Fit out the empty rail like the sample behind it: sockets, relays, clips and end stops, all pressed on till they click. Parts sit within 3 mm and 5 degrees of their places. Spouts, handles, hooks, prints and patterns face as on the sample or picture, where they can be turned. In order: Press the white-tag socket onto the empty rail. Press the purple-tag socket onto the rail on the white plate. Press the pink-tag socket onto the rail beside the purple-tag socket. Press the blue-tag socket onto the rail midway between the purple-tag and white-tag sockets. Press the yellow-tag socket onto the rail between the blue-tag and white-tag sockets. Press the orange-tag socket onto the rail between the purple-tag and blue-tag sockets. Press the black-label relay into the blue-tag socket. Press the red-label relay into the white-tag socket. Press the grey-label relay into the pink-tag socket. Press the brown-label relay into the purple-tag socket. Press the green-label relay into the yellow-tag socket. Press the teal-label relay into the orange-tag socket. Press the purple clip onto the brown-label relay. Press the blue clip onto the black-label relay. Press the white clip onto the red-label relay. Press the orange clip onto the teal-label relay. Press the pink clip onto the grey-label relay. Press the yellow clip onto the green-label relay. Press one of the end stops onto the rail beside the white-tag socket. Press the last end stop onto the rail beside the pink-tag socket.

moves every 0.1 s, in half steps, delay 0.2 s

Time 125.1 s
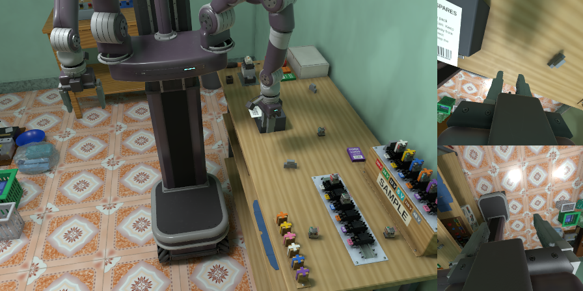C540 R391668502500600500401500485094e400557547 L543722536500600501535501406030e545594534

L500500500 B434500500
B438500500
B443500500
B449500500
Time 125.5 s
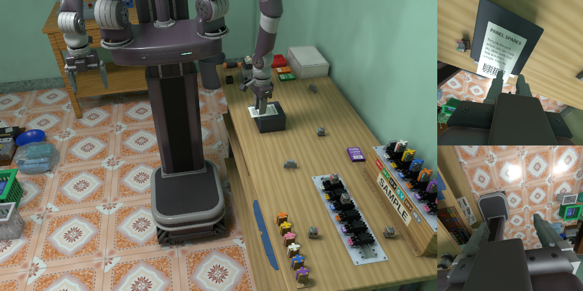C540 R387667532500600500401500485094e396558576 L538722565500600500535500406030e540594563

B456500500
B464500500
B472500501
B480500501
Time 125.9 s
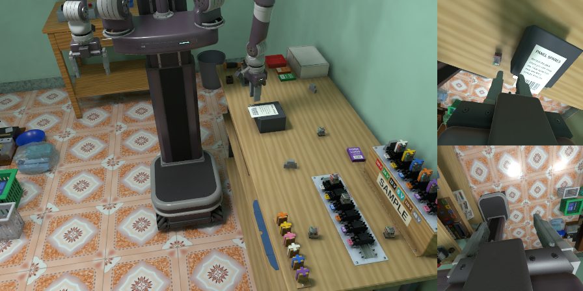C540 R384667555500600499401500485094e393558598 L535722588500600500535500406030e537594586

B489500500
hold
hold
hold
